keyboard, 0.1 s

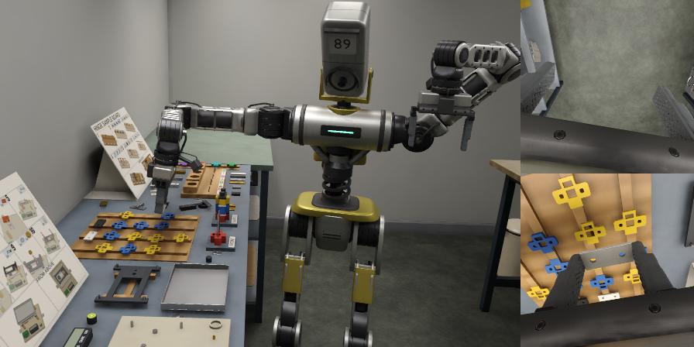R -254 467 1202, -13 99 -1, 3 0 -100, 54. L 437 243 1101, 0 100 0, 98 0 -21, 110. Base. Camera 595, 1 29 96, 100 -4 0

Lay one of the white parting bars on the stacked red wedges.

R> d23 r2 w4 x10
